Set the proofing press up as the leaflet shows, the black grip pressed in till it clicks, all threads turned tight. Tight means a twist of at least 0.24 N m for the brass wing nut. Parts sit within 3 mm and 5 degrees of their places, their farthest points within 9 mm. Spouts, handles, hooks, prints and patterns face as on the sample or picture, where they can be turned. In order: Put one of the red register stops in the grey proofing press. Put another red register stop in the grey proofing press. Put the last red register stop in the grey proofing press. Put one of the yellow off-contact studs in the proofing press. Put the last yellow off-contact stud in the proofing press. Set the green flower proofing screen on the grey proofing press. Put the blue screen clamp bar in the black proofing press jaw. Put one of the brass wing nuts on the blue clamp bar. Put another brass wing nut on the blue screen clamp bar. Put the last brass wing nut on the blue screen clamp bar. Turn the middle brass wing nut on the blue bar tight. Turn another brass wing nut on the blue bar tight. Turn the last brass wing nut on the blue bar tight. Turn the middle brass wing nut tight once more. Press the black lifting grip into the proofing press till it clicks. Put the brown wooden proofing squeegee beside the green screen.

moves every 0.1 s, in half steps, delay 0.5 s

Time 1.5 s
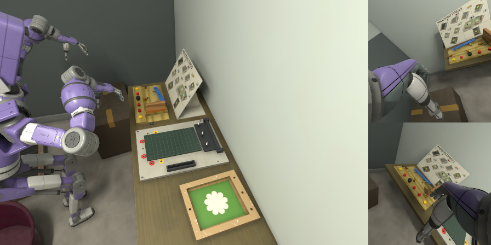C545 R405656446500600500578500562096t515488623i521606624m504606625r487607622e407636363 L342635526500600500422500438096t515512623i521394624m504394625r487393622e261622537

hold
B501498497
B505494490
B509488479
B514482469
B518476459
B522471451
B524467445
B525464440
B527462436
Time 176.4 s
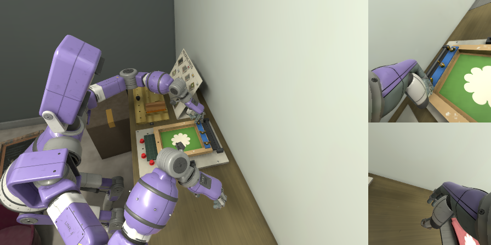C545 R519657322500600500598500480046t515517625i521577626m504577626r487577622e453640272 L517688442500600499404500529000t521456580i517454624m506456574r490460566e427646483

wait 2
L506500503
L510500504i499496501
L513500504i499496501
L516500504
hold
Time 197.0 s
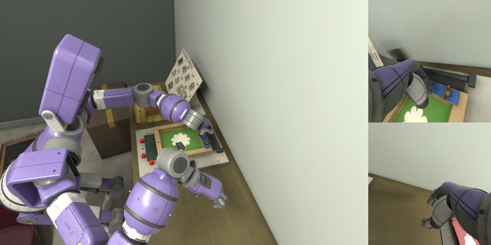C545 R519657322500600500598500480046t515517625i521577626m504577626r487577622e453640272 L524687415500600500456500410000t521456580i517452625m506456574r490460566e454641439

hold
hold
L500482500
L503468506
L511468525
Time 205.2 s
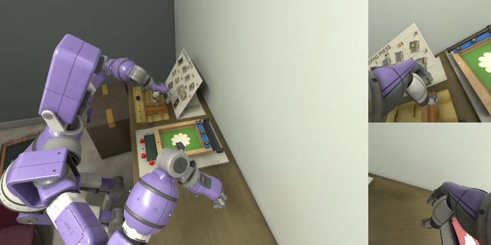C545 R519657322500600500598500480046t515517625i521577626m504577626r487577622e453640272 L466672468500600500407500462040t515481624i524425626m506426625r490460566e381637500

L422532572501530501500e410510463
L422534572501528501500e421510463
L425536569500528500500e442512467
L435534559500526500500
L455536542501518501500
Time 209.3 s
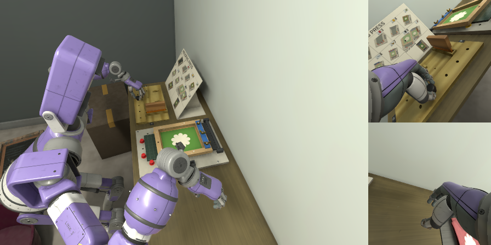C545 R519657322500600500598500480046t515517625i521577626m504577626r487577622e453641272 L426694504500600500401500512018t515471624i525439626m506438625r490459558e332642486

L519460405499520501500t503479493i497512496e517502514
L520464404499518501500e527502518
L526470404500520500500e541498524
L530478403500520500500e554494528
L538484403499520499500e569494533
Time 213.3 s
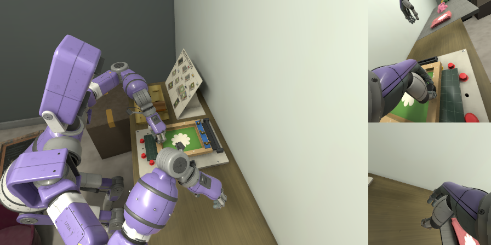C545 R519656322500600500598500480046t515517625i521577626m504577626r487577622e453640272 L468687408501600500431501573017t517471624i523438626m505439625r490457556e414642491

L501534501i492516492
hold
L503532503
L503522503t505460480i497520491
L503512503
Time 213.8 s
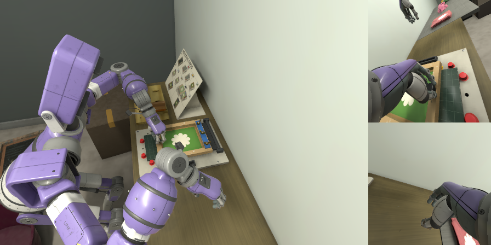C545 R518656322500600500598500480046t515517625i521577626m504577626r487577622e453640272 L467688408501600500431501573014t516470624i527444625m505439624r490457556e414643491

L501502501
L501494499
L501492499t503461481i491517493m500519491
hold
hold
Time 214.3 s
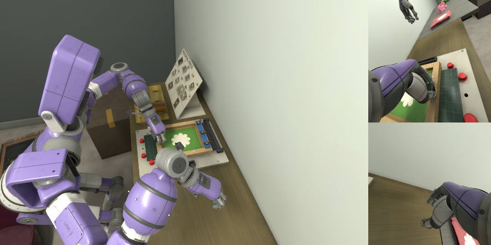C545 R519657322500600500598500480046t515517625i521577626m504577626r487577622e453641272 L467688408501600500431500573015t517470624i528442625m505439624r490457556e414643491

Li495521491m500520490
Lt503470488i497516493m500515493
L501500501t501489497i500506498m499506498
L503502503t501499500i502500500m498500500
L503502503t501500499i501498500m499499500
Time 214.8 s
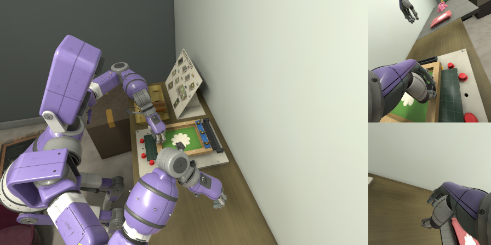C545 R519656322500600500598500480046t515517625i521577626m504577626r487577622e453640272 L467687408500600500431500573016t516470624i524441626m505438625r490457556e414642491

Lt501501499i501498500m499499500
Lt500501499i500497500m499498500
Lt500504500i500493500m499495500r500501502
Lt499508500i500487499m500489500r500501505
Lt499506501i500490500m501492500r500503506
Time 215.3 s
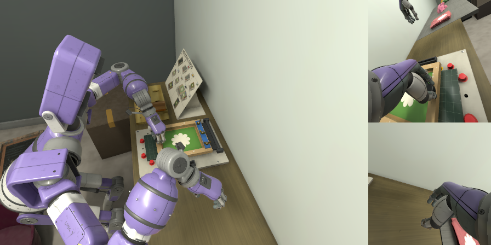C545 R519656322500600500598500480046t515517625i521577626m504577626r487577622e453640272 L467687408500600500432500573020t516473625i523440626m506437625r490457556e414642491

Lt499503500m501496500r500502506
L500494503i500499500r500501505e496488504
L499478510i500501500
L496464527500504500500r500500502
L493464555500512500500r500500501
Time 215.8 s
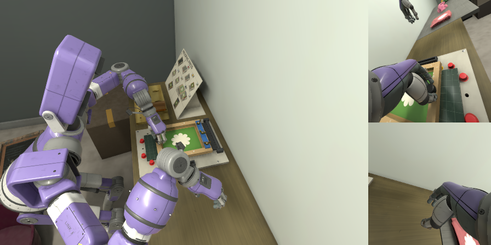C545 R519657322500600500598500480046t515517625i521577626m504577626r487577622e453640272 L468687408500600500431500573035t516479624i524429625m505428625r490458559e414642491

L490470583500520500500
L487480598500524500500
L486486602501524501500
L487490600501524501500
L487490600500524500500
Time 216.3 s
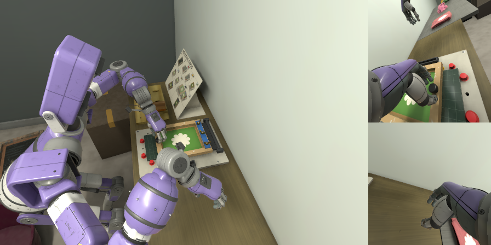C545 R519657322500600500598500480046t515517625i521577626m504577626r487577622e453641272 L467682412500600500433500574038t515480624i524427626m506427625r490460565e409639494

L487490603500524500500
L488490602501524501500e466496506
L488490602501524501500e480492503
L488490602501524501500e487494501
L488492593501522501500
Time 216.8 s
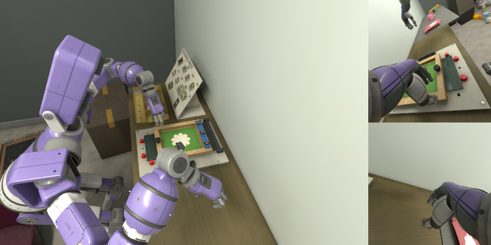C545 R519657322500600500598500480046t515517625i521577626m504577626r487577622e453641272 L463677437500600500450500586038t515480624i524427626m506427625r490460566e391640499

L490498581501520501500
L493510555503514500500
L497516531
hold
hold
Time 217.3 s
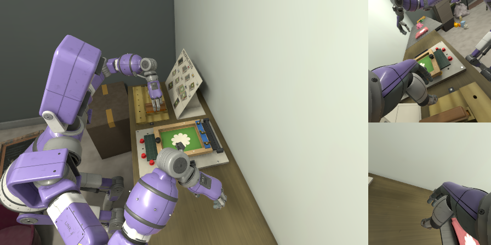C545 R519657322500600500598500480046t515517625i521577626m504577626r487577622e453640272 L459674466500600500471500596038t515480624i524427626m506427625r490460566e384640500

L501500499500500500500
hold
hold
L500518500
L500536500
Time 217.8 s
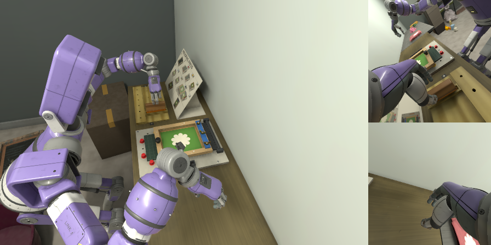C545 R519657322500600500598500480046t515517625i521577626m504577626r487577622e453640272 L458676474500600500477500597038t515480624i524427626m506427625r490460566e384640500

L499542501
L499536501
L500522500
hold
hold
hold
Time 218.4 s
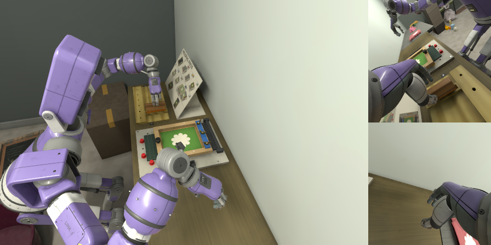C545 R519657322500600500598500480046t515517625i521577626m504577626r487577622e453640272 L458681474500600500477500597038t515480624i524427626m506427625r490460566e384641500

Lt500496500i500506500m500505500
hold
Li500506500m500505500
Lt500497501i500506500m500505500
Lt500497500i500506500m500505500
Lt500496500i500506500m500505500
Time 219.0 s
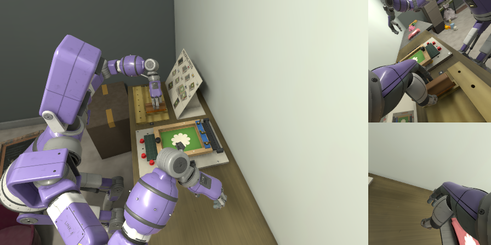C545 R519657322500600500598500480046t515517625i521577626m504577626r487577622e453640272 L458685474500600500477500597034t515478624i524430626m506429625r490460566e384642500

Lt499495500i500506500m500505500
Li500506500m500505500
Lt500498500i500502500m500505500
Lt500501500m500505500
Lt500494499i499505499m500502499
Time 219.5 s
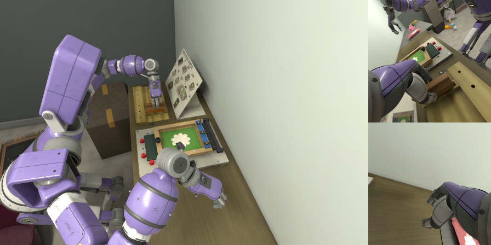C545 R519657322500600500598500480046t515517625i521577626m504577626r487577622e453640272 L458685474500600500477500597022t516474624i524438626m506436625r490460566e384642500

Lt501485496i499509497m500504497r500499498
Lt502476493i498511496m500507496r500500497
Lt502475492i498512496m500509496
Li497513495r500500497
Lr500500497
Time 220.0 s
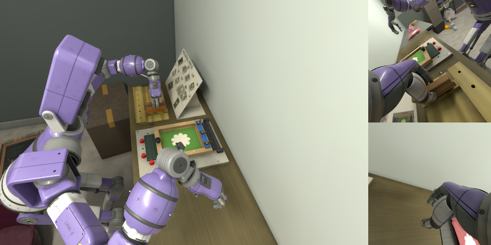C545 R519657322500600500598500480046t515517625i521577626m504577626r487577622e453640272 L458684474500600500477500597017t515474625i524442626m506442626r490460566e384642500

hold
Lt502477492r500500497
hold
L500488500
L500468500r500499498
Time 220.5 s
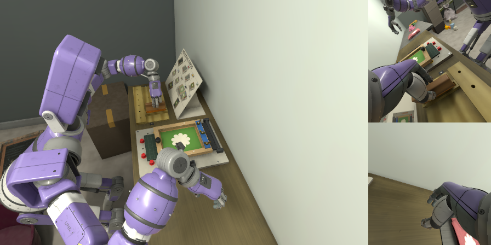C545 R519657322500600500598500480046t515517625i521577626m504577626r487577622e453640272 L458685474500600500477500597014t515471625i524442626m507441625r490460561e384642500

L504448487
L513440468
L521438445m499510495r500499499e535482496
L528434427e544478493
L533440414e554480489
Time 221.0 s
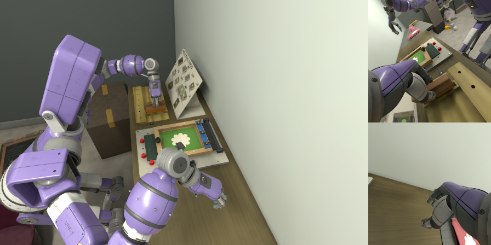C545 R519657322500600500598500480046t515517625i521577626m504577626r487577622e453640272 L458680474500600500477500597014t515471625i523442626m507441625r490459558e384642500

L536450405t503478492r500499499e564480485
L538466403
L540478395
L541490394
L538502397
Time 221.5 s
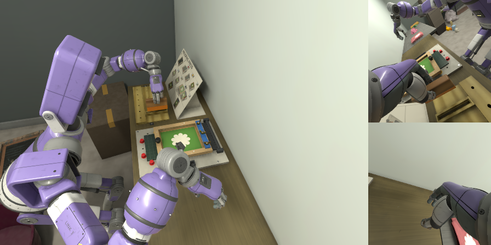C545 R519657322500600500598500480046t515517625i521577626m504577626r487577622e453641272 L464666459500600501477499597014t514470624i523442626m507441625r490458556e393637499

L538508394e568490463
L540510395e568488458
L540510395e568488452
L538512397
L538510397
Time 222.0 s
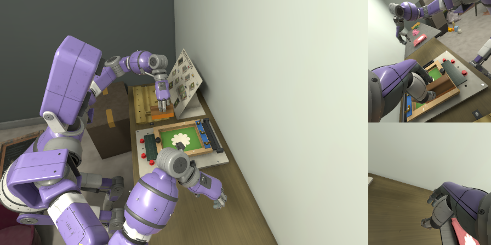C545 R519657322500600500598500480046t515517625i521577626m504577626r487577622e454641272 L475661433500600501477499597014t515471624i523442626m507441625r490457555e412634492

L540512395
L540512395e562494429
Re501504501 L540514398e557492427
L537520404t504477493e551496424
L530526419
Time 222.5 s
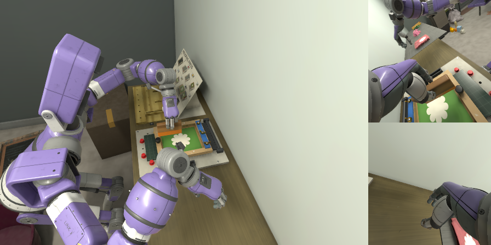C545 R519657322500600500598500480046t515517625i521577626m504577626r487577622e453640272 L485664405500600501477499597014t515471624i523442626m507441625r490457555e431632479

L520544446
L513546473
L506534492
L501518499
hold
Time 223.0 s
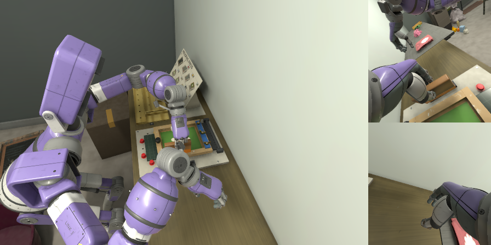C545 R519656322500600500598500480046t515517625i521577626m504577626r487577622e453640272 L495668380500600501477499597014t515471624i523442626m507441625r490457555e445631460

hold
hold
hold
L500500500504500501500
L501502499506498503500
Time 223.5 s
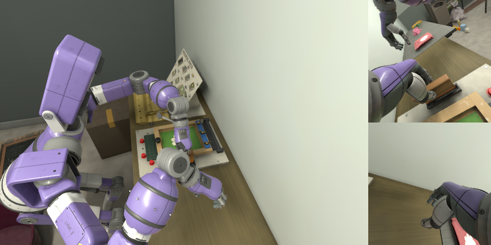C545 R519657322500600500598500480046t515517625i521577626m504577626r487577622e453640272 L497676376500600500477500597014t515471625i523442626m507441625r490457555e447635457

L501506496506496503500
L500510497506496503500
L499518499
L500524500
L500526500
L500520500
L500512500
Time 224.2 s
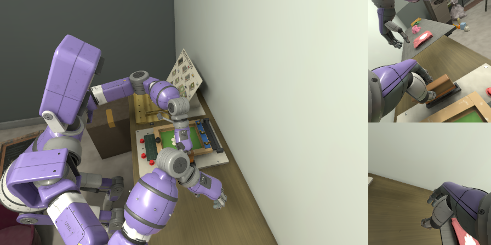C545 R519657322500600500598500480046t515517625i521577626m504577626r487577622e453640272 L497677376498600504475495597014t515471625i523442626m507441625r490457555e448634455

hold
hold
Lt503483495i499510497m499507497
Lt501494499i500503499m500502499
Lt500501500i500499500m500499500
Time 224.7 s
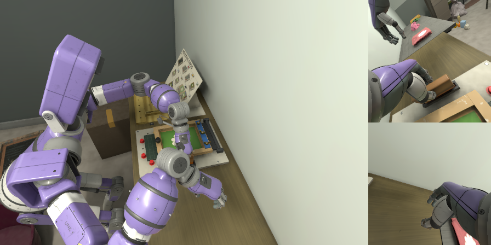C545 R519657322500600500598500480046t515517625i521577626m504577626r487577622e453640272 L497682376498600505475495597014t515471625i523442626m507441625r490457555e448637455

Lt500501500i499499500m500499500
Lt500502500i499498500m500498500
Lt500502500i499498500m500498500
Lt500505500i500493500m500494500r500501502
Lt500507499i500488499m500490500r500501505
Lt500504499i500490499r500503506
Lt500501500i500495499r500502506
Lt500499500m499498500r500501505
Lr500500504
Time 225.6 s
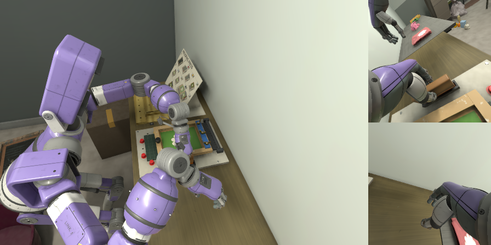C545 R519657322500600500598500480046t515517625i521577626m504577626r487577622e453640272 L497682376498600505475495597025t515476625i523436626m507436625r490458556e448637455

hold
hold
L500488500t500503500i500497500m500497500r500500501
L500472500t500509500i500491500m500491500e501476496
L499454501t500514500i500486500m500486500
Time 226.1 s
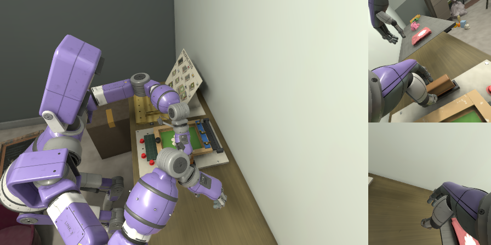C545 R519657322500600500598500480046t515517625i521577626m504577626r487577622e453640272 L497682376498600505475495597034t515478624i523429625m506429625r490460565e448637455

L496446501t500515500i500485500m500485500
L484442504
L469444508
L455444511m500499500
L448446513
L450450513e479470527
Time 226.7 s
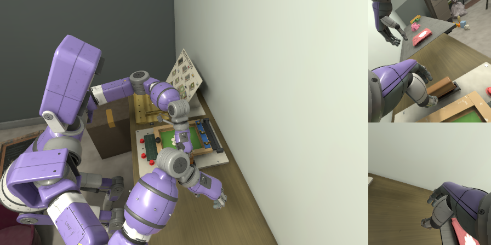C545 R519657322500600500598500480046t515517625i521577626m504577626r487577622e453641272 L497676376498600505475495597055t515488624i523418625m506418625r490460566e448632455

L458458511e480472523
L467470507e486478514
L479480504
L489488503
hold
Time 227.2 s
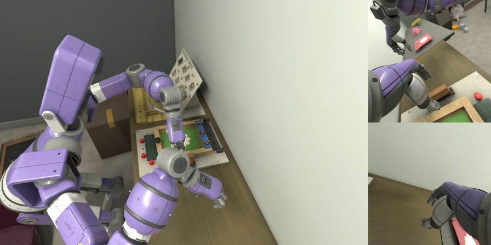C545 R519657322500600500598500481046t515517625i521577626m504577626r487577622e453641272 L487661379498600505475495597070t515496624i523411625m506411625r490460566e443625461

hold
hold
hold
hold
hold
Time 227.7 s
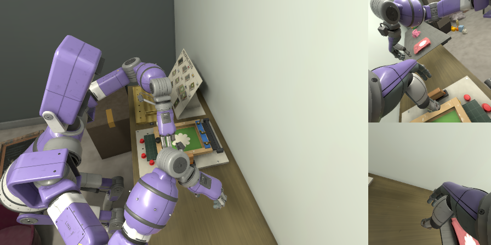C545 R519657322500600500598500480046t515517625i521577626m504577626r487577622e453641272 L480655380498600505475495597070t515496624i523411625m506411625r490460566e441621464

hold
hold
hold
hold
hold
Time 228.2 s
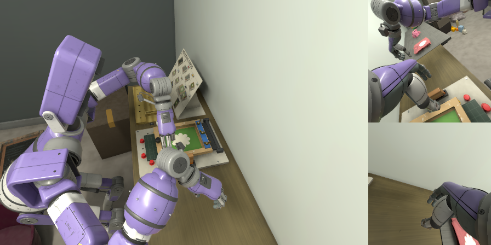C545 R519657322500600500598500480046t515517625i521577626m504577626r487577622e453641272 L480655380498600505475495597070t515496624i523411625m506411625r490460566e441622464

hold
hold
hold
hold
hold
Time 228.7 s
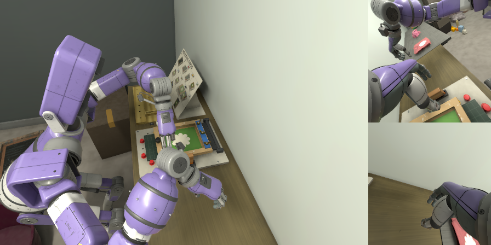C545 R519657322500600500598500480046t515517625i521577626m504577626r487577622e453641272 L480655380498600505475495597070t515496624i523411625m506411625r490460566e441622464

done
